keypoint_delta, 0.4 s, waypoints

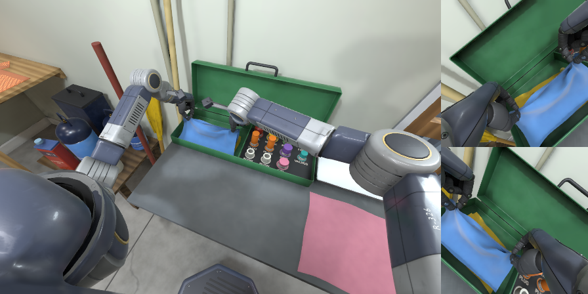R 48 488 488, -10 99 2, 21 0 98, 0, tips 16 49 121, 15 64 124, 6 45 63, -10 43 56, -22 42 51. L -127 488 565, 8 99 -6, -53 0 -85, 0, tips 14 -40 123, 16 -55 124, 6 -45 62, -11 -43 56, -22 -42 51. Base. Head 22 50. Camera 585, 0 77 64, 100 0 0

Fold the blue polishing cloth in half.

R514530535500500501500500501t502514493i503481493m500499501r500500500l500500500 L515529535499501501499500501t504480492i504521490m500500500r500500500l501500500 B500500500
